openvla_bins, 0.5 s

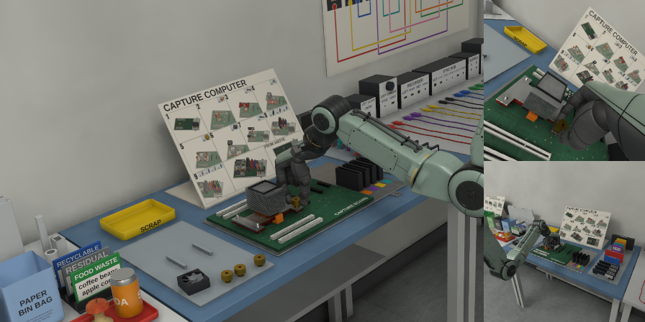R 130 89 1517, 11 92 36, -58 -24 78, 5, tips 11 38 149, 28 72 151, 8 54 85, -14 50 75. Base. Camera 1493, -11 -93 -36

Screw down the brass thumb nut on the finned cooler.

128 128 128 128 128 128 24 129 116 130 124 140 131 128 128 128 128 128 128 128 128 128
